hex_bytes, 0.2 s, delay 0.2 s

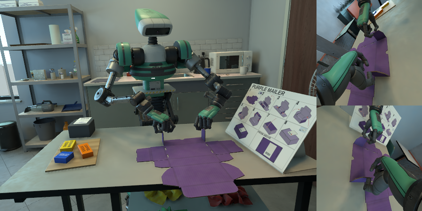R 14 400 955, 11 99 -3, 95 -11 -31, 11, tips 17 29 104, 18 66 105, 6 44 68, -10 40 60, -21 40 55. L 205 400 973, -10 99 -7, 84 12 52, 10, tips 17 -29 103, 18 -65 105, 7 -43 66, -9 -40 58, -21 -40 53. Base. Camera 456, -1 25 97, 100 5 0

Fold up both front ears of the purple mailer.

8558938B77E67FB7FDFFF7FB8178088057ED80B80080D7F47F48027ED80080080086976C8B681380C7FEFFF8027D38008098248018007F67F38008008007FC7F47F5800800800
